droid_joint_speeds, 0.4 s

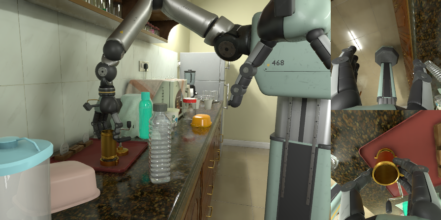R joints -29 132 -21 105 -28 23 -152, 398 -569 957, -1 0 -100, 6 -100 0, 50, tips 0 -34 145, 23 24 146, 0 33 147, -23 25 146. L joints 128 8 -124 81 -69 41 -111, 586 63 1151, 0 0 -100, 0 -100 0, 126, tips 0 76 145, 23 -74 147, 0 -74 147, -23 -74 147. Torso joints 786. Base. Camera 964 137 1191, -78 -61 -16, -61 79 1

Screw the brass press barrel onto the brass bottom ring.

[-0.11, -0.04, 0.05, -0.04, 0.02, -0.05, 0.00, 0.72, 0.000, 0.000, 0.000, 0.000, 0.000, 0.000, 0.000, 0.000, 0.000, 0.000, 0.000, 0.000, 0.00, -0.01, 0.00, -0.01, 0.00, 0.00, 0.00, 0.00, 0.000, 0.000, 0.000, 0.000, 0.000, 0.000, 0.000, 0.000, 0.000, 0.000, 0.000, 0.000, 0.000, 0.000, 0.000, 0.000]
